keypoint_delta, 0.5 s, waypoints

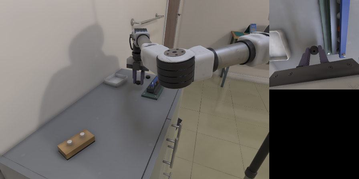R 30 370 764, 1 100 0, 93 -1 -36, 27. Base. Camera 419, 2 48 88, 100 -3 0

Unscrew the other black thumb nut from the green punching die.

R500535499481500509518500494 B500500500
